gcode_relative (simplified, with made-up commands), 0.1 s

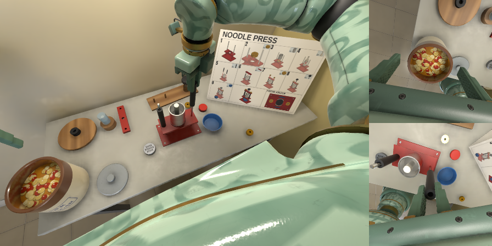R 402 -195 254, 0 0 -100, 44 -90 0, 18. L 422 343 253, 0 1 -100, 0 -100 -1, 110. Base. Head -26 60. Camera 124 -29 584, 45 -22 -87, -43 -90 0

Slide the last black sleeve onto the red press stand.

T1 G91 G1 X-0.7 Y-0.6 Z-15.6 A0.0 B0.0 C0.0 S0.0
